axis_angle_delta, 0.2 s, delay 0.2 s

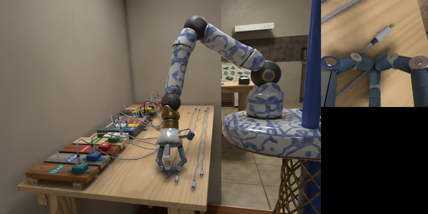R 407 320 6, -4 54 -84, 86 45 25, 5, tips 0 -10 133, 9 5 131, -9 6 134. Base. Camera 248 988 395, 25 -94 -23, -97 -24 -6

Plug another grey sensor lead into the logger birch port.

position: 0.0 0.1 0.3; rotation: 0.87 -0.13 0.47 0.2; gripper: 0.0; thumb: 0.0 0.5 -0.3; index: -0.6 -0.2 -0.2; middle: 0.7 -0.5 -0.5
base: 0.0 0.0 0.0
